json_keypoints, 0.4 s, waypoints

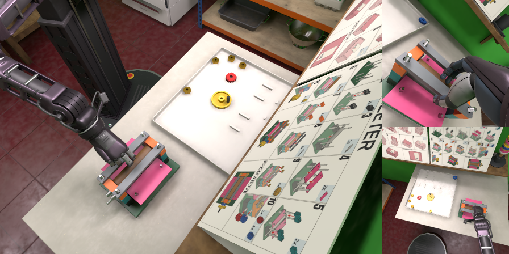R 331 -577 128, 0 -1 -100, 90 -44 0, 33, tips 13 17 104, 20 62 105, 6 62 105, -8 34 53, -18 34 47. Base. Camera 602 -804 802, -14 46 -88, 98 21 -4
{"arm": {"points": [330.9, -576.0, 248.1, 307.2, -565.0, 128.0, 355.0, -588.5, 128.2], "thumb": [12.6, 16.6, 104.4], "index": [20.3, 62.4, 105.4], "middle": [5.5, 62.4, 105.2], "ring": [-8.2, 34.1, 52.9], "little": [-18.2, 33.8, 47.4]}, "base": [0.0, 0.0, 0.000]}

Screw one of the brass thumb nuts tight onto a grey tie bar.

{"arm": {"points": [339.2, -562.2, 272.5, 315.5, -551.2, 152.4, 363.3, -574.4, 152.6], "thumb": [12.4, 16.9, 104.4], "index": [20.2, 62.7, 105.4], "middle": [5.5, 62.6, 105.3], "ring": [-8.2, 33.9, 54.6], "little": [-18.3, 33.9, 48.8]}, "base": [0.1, -0.2, 0.000]}
